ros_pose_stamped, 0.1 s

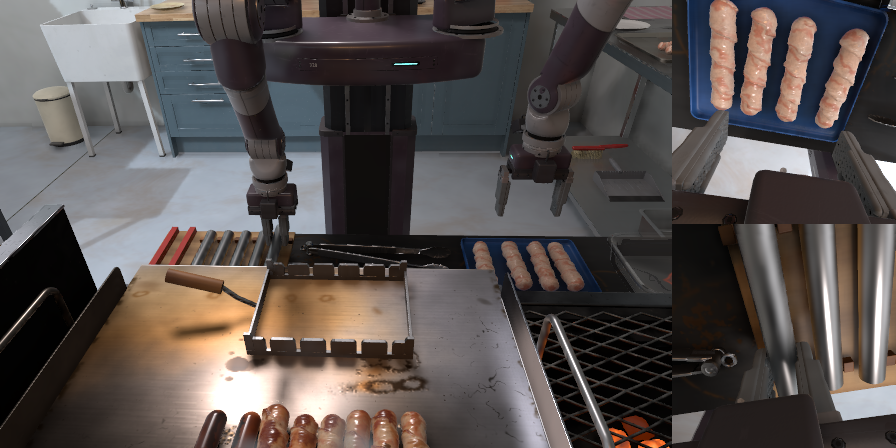R 204 -188 41, -1 0 -100, 0 -100 0, 23. L 229 310 136, 0 0 -100, 1 -100 0, 94. Base. Camera 1025 13 625, -83 -7 -55, -7 100 -3
right_pose: {position: {x: 0.2043, y: -0.1882, z: 0.0414}, orientation: {x: 1.000, y: 0.000, z: -0.004, w: 0.001}}
right_gripper: {position: 0.0228}
left_pose: {position: {x: 0.2286, y: 0.3100, z: 0.1361}, orientation: {x: 1.000, y: 0.005, z: -0.002, w: 0.002}}
left_gripper: {position: 0.0940}
base: {forward: 0.0000, left: 0.0000, turn_left: 0.000}

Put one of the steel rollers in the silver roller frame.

right_pose: {position: {x: 0.2058, y: -0.1877, z: 0.0847}, orientation: {x: 1.000, y: 0.000, z: -0.003, w: 0.001}}
right_gripper: {position: 0.0000}
left_pose: {position: {x: 0.2284, y: 0.3102, z: 0.1361}, orientation: {x: 1.000, y: 0.005, z: -0.002, w: 0.001}}
base: {forward: -0.0002, left: -0.0002, turn_left: 0.000}
